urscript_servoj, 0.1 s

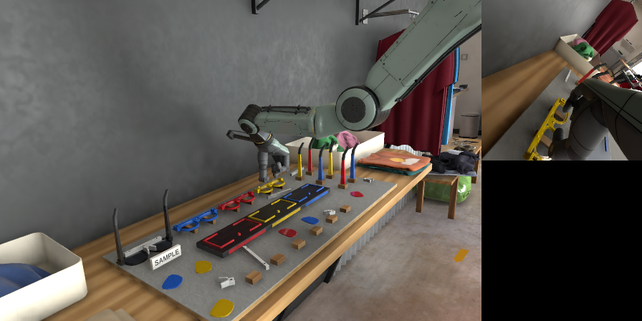R joints -19 35 53 -37 -85 86, 720 95 50, 0 0 -100, 43 -90 0, 22, tips 22 27 129, 22 85 131, 7 52 89, -14 48 80. Torso joints 743. Base. Camera -265 715 436, 86 -44 -26, -47 -88 -5
servoj([-0.3342, 0.6101, 0.9334, -0.6466, -1.4852, 1.5026])
rq_move(206)
set_thumb([0.022, 0.027, 0.129])
set_index([0.022, 0.085, 0.131])
set_middle([0.007, 0.052, 0.089])
set_ring([-0.014, 0.048, 0.080])
set_torso([0.743])
set_base([0.000, 0.000, 0.0000])

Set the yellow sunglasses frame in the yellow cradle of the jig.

servoj([-0.3336, 0.6224, 0.8878, -0.6481, -1.4572, 1.5218])
rq_move(205)
set_middle([0.007, 0.052, 0.090])
set_base([0.000, 0.000, 0.0002])
